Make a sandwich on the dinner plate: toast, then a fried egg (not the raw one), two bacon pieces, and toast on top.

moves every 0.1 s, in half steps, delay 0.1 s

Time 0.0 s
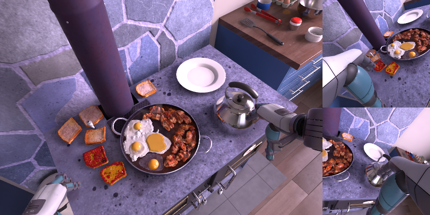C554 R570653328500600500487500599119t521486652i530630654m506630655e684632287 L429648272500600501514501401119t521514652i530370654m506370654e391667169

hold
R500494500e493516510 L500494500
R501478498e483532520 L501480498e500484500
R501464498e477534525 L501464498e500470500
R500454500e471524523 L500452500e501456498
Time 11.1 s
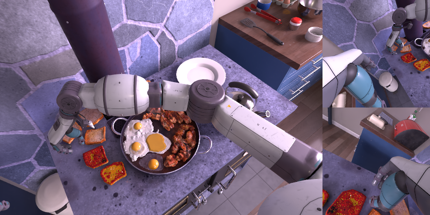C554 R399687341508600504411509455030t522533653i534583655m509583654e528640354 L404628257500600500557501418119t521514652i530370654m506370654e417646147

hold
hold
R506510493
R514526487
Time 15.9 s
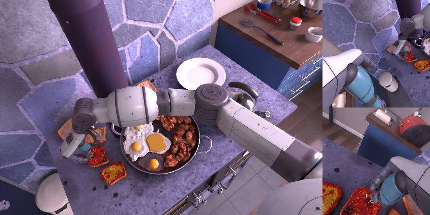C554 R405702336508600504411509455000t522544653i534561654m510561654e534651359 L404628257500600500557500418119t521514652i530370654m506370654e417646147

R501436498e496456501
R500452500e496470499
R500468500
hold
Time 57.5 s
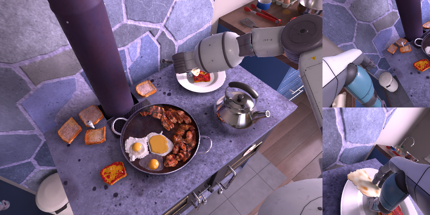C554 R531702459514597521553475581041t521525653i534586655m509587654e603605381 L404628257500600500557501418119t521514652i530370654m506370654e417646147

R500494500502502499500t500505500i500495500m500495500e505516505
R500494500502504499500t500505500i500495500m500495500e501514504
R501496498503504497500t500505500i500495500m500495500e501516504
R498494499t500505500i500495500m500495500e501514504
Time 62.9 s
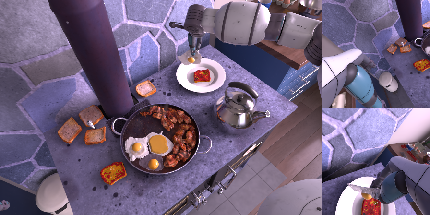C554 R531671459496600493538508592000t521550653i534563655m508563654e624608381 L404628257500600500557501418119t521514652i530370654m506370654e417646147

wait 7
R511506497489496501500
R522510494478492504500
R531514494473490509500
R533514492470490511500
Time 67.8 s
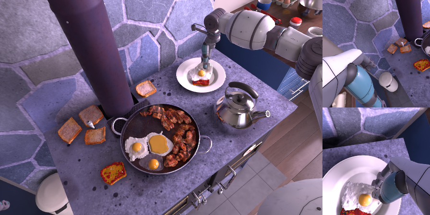C554 R548699461488582443517558580000t521551653i534564655m508563654e626628384 L404628257500600500557501418119t521514652i530370654m506370654e417646147

hold
hold
R498498491
R496498484
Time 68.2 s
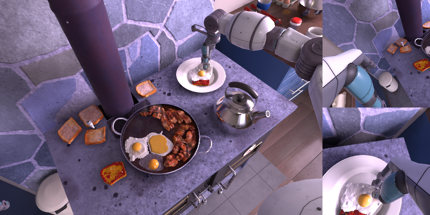C554 R548700461488582443517558580000t521551653i534564655m508563654e626628384 L404628257500600500557501418119t521514652i530370654m506370654e417646147

R495498480
R495500480
R497500481
R498500485
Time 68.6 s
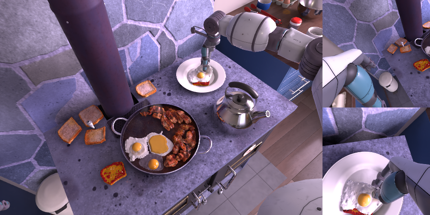C554 R547699457488582444517558580000t521551653i534564655m508563654e629628384 L404628257500600500557501418119t521514652i530370654m506370654e417646147

R496500491
hold
hold
R501500498
hold
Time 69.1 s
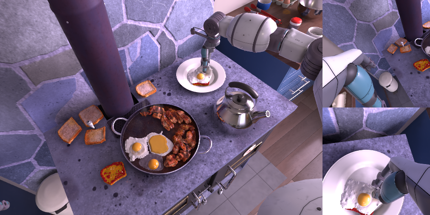C554 R546699455488582444517558580000t521551653i534564655m508563654e630628383 L404628257500600500557501418119t521514652i530370654m506370654e417646147

hold
Rt503524490i496486494m499489494
R499500502t502512495i498496498m500497497
Rt501495499i500509499m501510499
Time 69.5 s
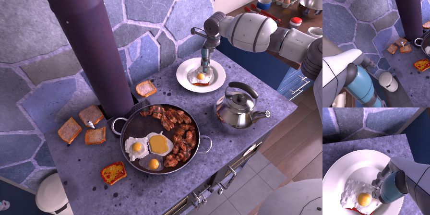C554 R546699455488582443517558580000t521551653i534564655m508563654e630628383 L404628257500600500557501418119t521514652i530370654m506370654e417646147

Rt500485501i500515500m501517500
Rt500483501i499513499m501516500
Ri500512499
Rt500496500i500504499m500503500
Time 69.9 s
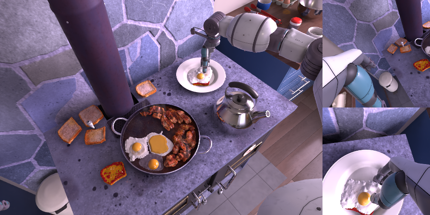C554 R546699455488582443517558580022t521537653i533578655m509580654e630628383 L404628257500600500557501418119t521514652i530370654m506370654e417646147

Ri500501500
Rm500499500
R501500502
R500498506
R500498506
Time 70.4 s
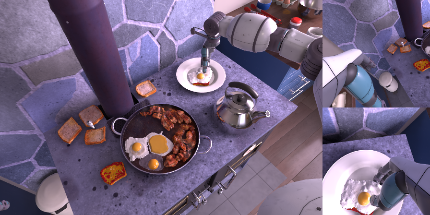C554 R546699455488582443517558580025t521535653i533581655m509581654e630628383 L404628257500600500557501418119t521514652i530370654m506370654e417646147

R502500507
R502500507
R502500507
R503500505
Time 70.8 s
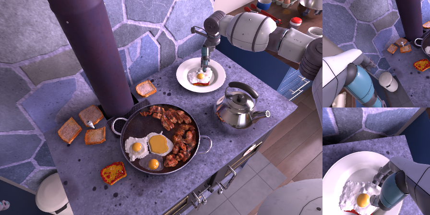C554 R547699457488582443517558580025t521535653i533581655m509581654e629628384 L404628257500600500557501418119t521514652i530370654m506370654e417646147

R502498507
R503494513
R503490519e485488500
R505484520504502499500e487484503
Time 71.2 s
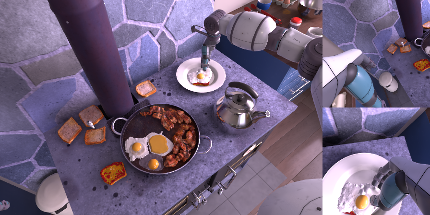C554 R547698459488582443517558580025t521535653i533581655m509581654e628628384 L404628257500600500557501418119t521514652i530370654m506370654e417646147

R504472518509506496500e498484499
R503460511516512494500e517476492
R503452505522516496500e527468493
R502456501520516495500
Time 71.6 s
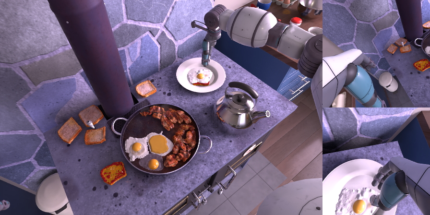C554 R548693463487585449522552582025t521535653i533581655m509581654e628624383 L404628257500600500557500418119t521514652i530370654m506370654e417646147

R502466501516512496500
hold
hold
R498502501
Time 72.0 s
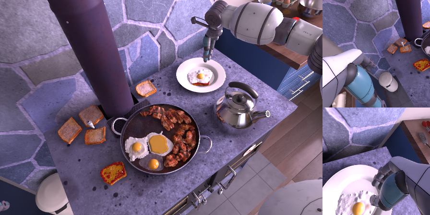C554 R549686464486591461531542585025t521535653i533580655m509581654e632619382 L404628257500600501557501418119t521514652i530370654m506370654e417646147

hold
Ri500501500
Rt499493502i499510503m499493496
Rt500477503i497527503m498479479
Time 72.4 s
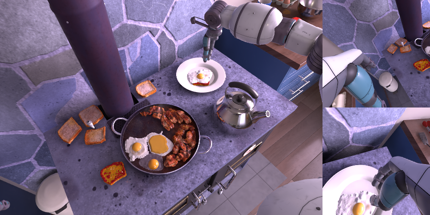C554 R548686464486591460531542585025t521535653i533581655m509581654e632619382 L404628257500600500557501418119t521514652i530370654m506370654e417646147

Rt500461501i493538501m498474457
Rt501459497i490534496m500482449
Rt501471496i493524495m501495466
Ri495511496m501499484
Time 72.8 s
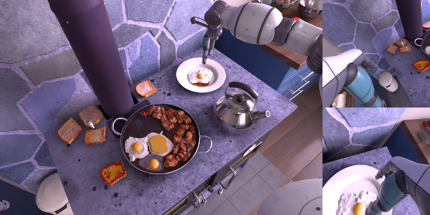C554 R548686464486591460531542585066t521500655i527619657m507554613e632619382 L404628257500600500557501418119t521514652i530370654m506370654e417646147

Rm501500493
Rm500500495
Ri499503499
R496496493t499508502i499497501
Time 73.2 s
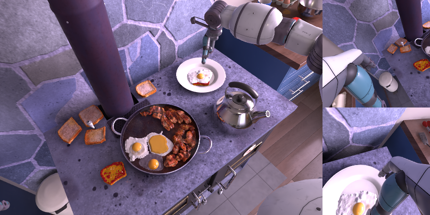C554 R548686464486591460531542585084t522486652i522626654m508554594e632619382 L404628257500600500557501418119t521514652i530370654m506370654e417646147

R488486476500502500500t499512502i499493501
R479476457502504499500t500514501i500489501
R468470435502504499500t500512500i500489500e514478493
R458472418505506497500t500509500i500490500e513470491
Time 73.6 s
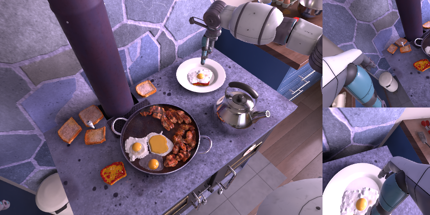C554 R546684459485591461532541585069t521497654i521619655m508554593e633618381 L404628257500600500557500418119t521514652i530370654m506370654e417646147

R454476411505510495500t500509500i500490500
R451486406505512495500t500510500i500489500
R449492405507514496500t500510500i500489500e490478497
R449498405507514496500t500510500i500490500e482478499
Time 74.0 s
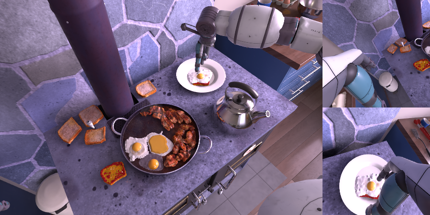C554 R536679440485593467539536585051t522509654i521606655m508554593e635613380 L404628257500600500557501418119t521514652i530370654m506370654e417646147

R450498403505514495500t500509500i500490500e473480501
R450500403506516493500t500509500i500494500e462480502
R448500403508518492500t500508500i500495500e452474501
R447500405508518492500t500502500i501495500e439476502
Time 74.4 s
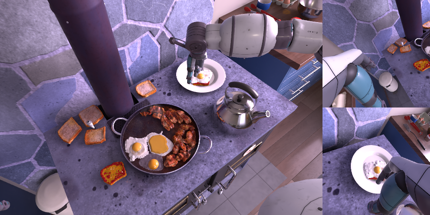C554 R525678420485596475550529582034t522520654i522595655m508554593e630608380 L404628257500600500557500418119t521514652i530370654m506370654e417646147

R447500405509520490500t500503500i500496500e429476502
R448502403509522488500t500506499i501492499m500500499e415474500
R448504403509524488500t500500499i500499500e405476497
R445508404509524488500t500501500e398478493
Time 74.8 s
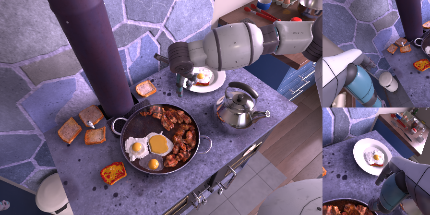C554 R514678399488598486563519575026t522526653i522590655m508554593e616602380 L404628257500600500557500418119t521514652i530370654m506370654e417645147

R445516404509524488500e389480489
R450522410509524488500m500500501e385462475
R455530421508522488500e388470472
R463530436506518487500e403482474
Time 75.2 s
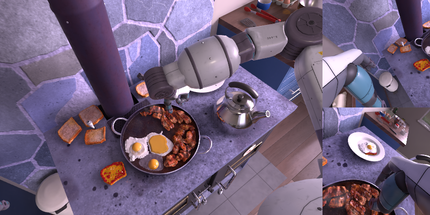C554 R503682379494600496577508563025t521526653i522590655m508554592e593596377 L404628257500600500557500418119t521514652i530370654m506370654e417645147

R475526456503512490500e426480474
R486516475501508496500e454476477
R494506490501504498500e480486488
Re495496497
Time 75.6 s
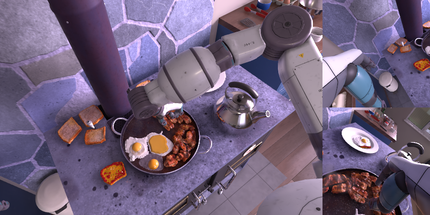C554 R497687369500600500584500555025t521527653i522590655m508554593e577591371 L404628257500600500557500418119t521514652i530370654m506370654e417645147

hold
hold
R499504502500504500500t500498500i499501500
R497512505500512500500
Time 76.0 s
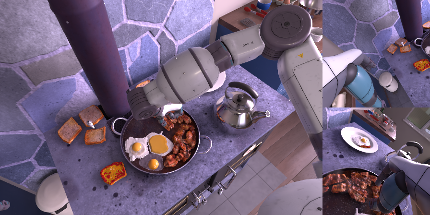C554 R497687369500600500584500555025t521527653i522590655m508554593e576591371 L404628257500600500557501418119t521514652i530370654m506370654e417646147

R495520511500522500500
R492528514500530500500
R492532512498530499500
R493532511498526499500
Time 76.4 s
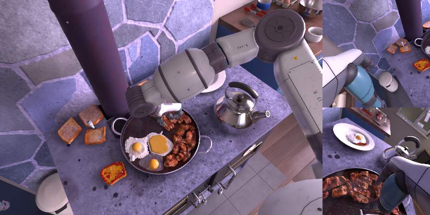C554 R496691371500600500591500541027t521525653i522591655m508554593e573595371 L404628257500600500557501418119t521514652i530370654m506370654e417646147

R496532507499520502500
R497532505
R498532501
R501534502
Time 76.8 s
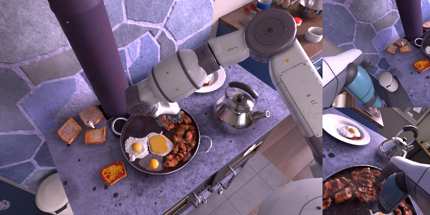C554 R495698373499600500596501528027t521525653i522591655m508554593e567591367 L404628257500600500557501418119t521514652i530370654m506370654e417645147

R501526504500500500500
R499514502
R501506498
R501504498
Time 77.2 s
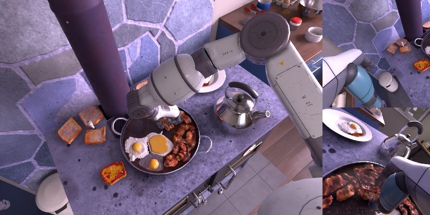C554 R495704373500600499596500528027t521525653i522591655m508554593e564593367 L404628257500600500557500418119t521514652i530370654m506370654e417646147

R500504500
R500506500
Rt500504500i501496500
Rt500506500i501494500
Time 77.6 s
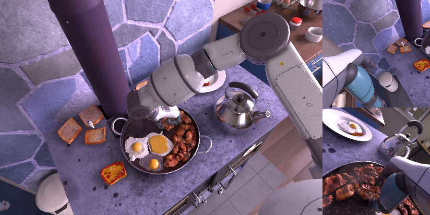C554 R495704373500600500596500528027t521525653i522590655m508554593e564592366 L404628257500600500557501418119t521514652i530370654m506370654e417646147

hold
R498504501t500505500i501494500
Rt500504500i501493500
Rt500505500i501493500
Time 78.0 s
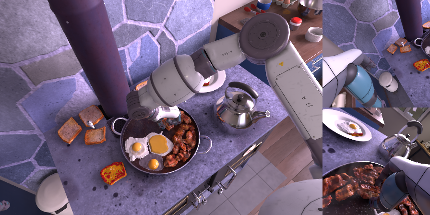C554 R495704373500600500596500528020t521530653i522588655m508554593e564592366 L404628257500600500557501418119t521514652i530370654m506370654e417646147

Rt500505500i501492500
Rt500505500i501491500
Rt500505500i501491499
Rt500505500i501490499
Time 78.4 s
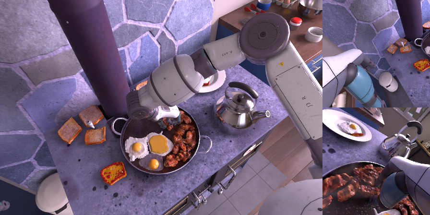C554 R495704373500600500596500528013t521535654i523583656m508554593e564592366 L404628257500600500557501418119t521514652i530370654m506370654e417646147

Rt500506500i501490499
R498504499t500505500
Rt500506500i501493500
Rt500506499i501493499
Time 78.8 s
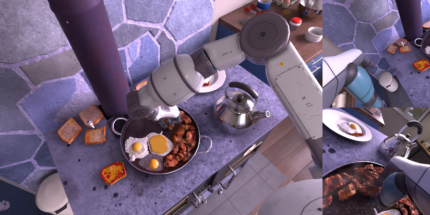C554 R495704373500600500596500528004t521540654i524574656m508554593e564592366 L404628257500600500557501418119t521514652i530370654m506370654e417646147

Rt500507499i501492499
Rt500507499i501491499
Ri500497499
Rt500507500
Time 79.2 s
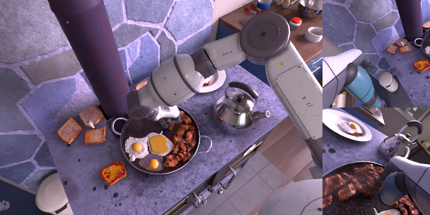C554 R495704373500600500596500528000t521544654i524571656m508554593e564592366 L404628257500600500557501418119t521514652i530370654m506370654e417646147

Rt500503499i500497499
Rt501510497i502487497m500500498
Rt502519492i504476492m500499496
Rt504527489i506469487
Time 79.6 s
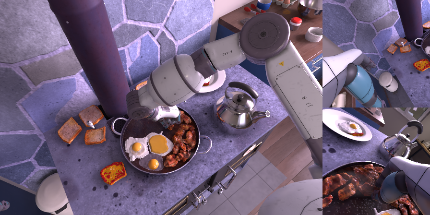C554 R495704373500600500596500528000t521547654i524569656m508554593e564592366 L404628257500600500557501418119t521514652i530370654m506370654e417646147

R500506500m500500496
Rm501500496
Ri505473488m501500496
Rm500500496
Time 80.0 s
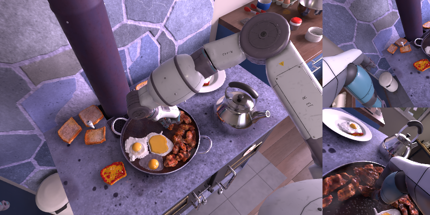C554 R495704373500600500596501528000t521548653i525565655m508554588e564592366 L404628257500600500557501418119t521514652i530370654m506370654e417646147

Rm500500496
R500494500m500500496e498484491
R500478500m500500496e495468482
R500460500m500501497e507474489
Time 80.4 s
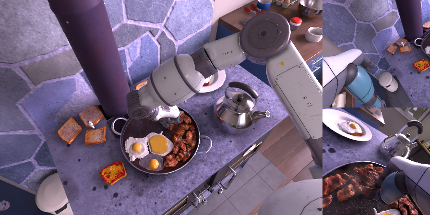C554 R495703373499600499596501528000t521548653i525565655m509554583e564591366 L404628257500600500557501418119t521514652i530370654m506370654e417646147

R500444500m500501498e522486502
R501444502m500502498e522486502
R500458500
R500476500
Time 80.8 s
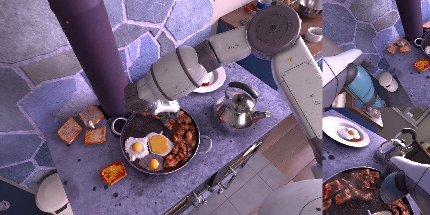C554 R495693373499600500596501528000t521548653i525565655m509555579e567586365 L404628257500600500557501418119t521514652i530370654m506370654e417646147

R498488499
hold
hold
hold
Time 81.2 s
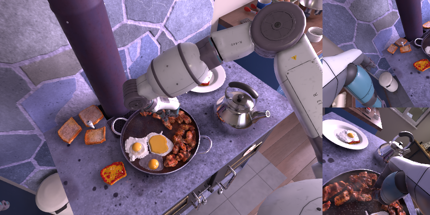C554 R495689373500600500596501528000t521548653i525565655m509556578e568584364 L404628257500600500557501418119t521514652i530370654m506370654e417646147

R514492516
R528484535499500502500
R544478553
R556478567499502504500e566490516
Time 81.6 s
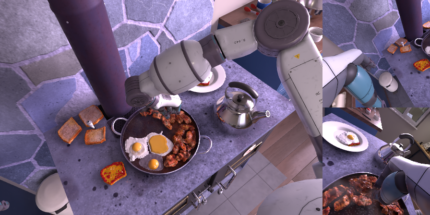C554 R498688376499600499596501528000t521548653i525565655m509556578e572584365 L404628257500600501557501418119t521514652i530370654m506370654e417646147

R564482577498504506500e581498522
R567488582498502508500e598526537
R569496583498502508500e598534535
R571500583500504508500e587522522
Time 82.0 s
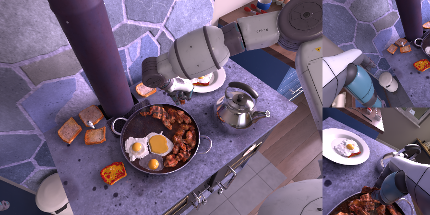C554 R511684392495600498596506526000t521548653i525565655m509556578e589585371 L404628257500600501557501418119t521514652i530370654m506370654e417646147

R569500583500504508500e587530522
R569498583499504510500e591542523
R571502583499504512500
R571502583498506516500e592544512
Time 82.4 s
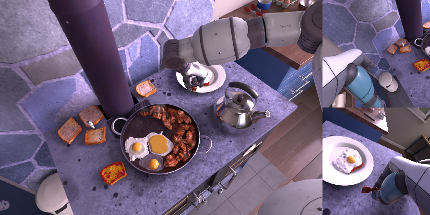C554 R526683411488599496596513523000t521548653i525565655m509556578e609592376 L404628257500600501557501418119t521514652i530370654m506370654e417646147

R571500583498506516500e591550510
R571502581498506514500
R564502575500504515500
R553500564501504513500
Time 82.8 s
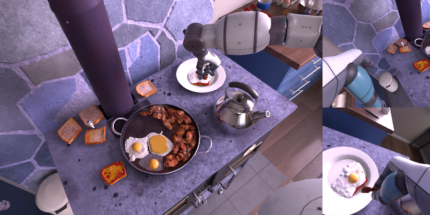C554 R541684429477597494595524519000t521548653i525565655m509556578e627602378 L404628257500600501557501418119t521514652i530370654m506370654e417646147

R539500548500504508500
R525500532501502504500e518502496
R512500516
hold
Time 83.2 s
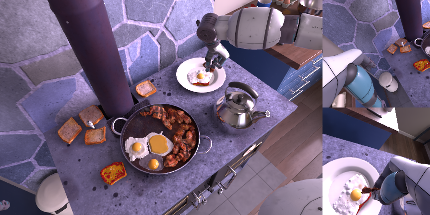C554 R550684440470595494594530517000t521548653i525565655m509556578e635606378 L404628257500600501557501418119t521514652i530370654m506370654e417646147

R498500499500500500500
R498500499
R499502502500502500500
R497514510500512500500
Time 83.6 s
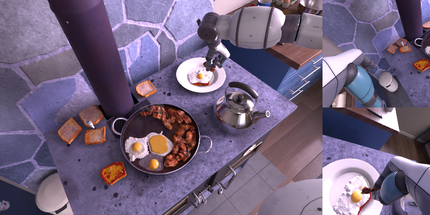C554 R550684441470595494594531517000t521548653i525565655m509556578e635605378 L404628257500600500557501418119t521514652i530370654m506370654e417646147

R495528517500524500500
R492538521500528500500
R495540519500526500500
R496536514500516500500
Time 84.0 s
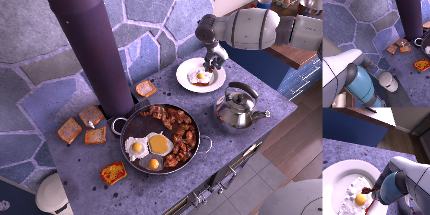C554 R550689444469595499595531503000t521548653i525565655m509556578e631608379 L404628257500600500557501418119t521514652i530370654m506370654e417646147

R498534506e491510504
R499530502e493506502
R500526500t504525490
R501516498t503517493i503483493m500499503
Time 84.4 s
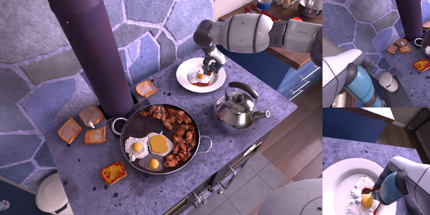C554 R549696446469595501595531497000t521548653i525565655m509556578e628611381 L404628257500600500557501418119t521514652i530370654m506370654e417646147

R502506501t502501498i500500498m500498509
Rt501490500i498512499m500499508
R500500500t500488501i496514500m500498510
Rt500488501i497514500m500500507
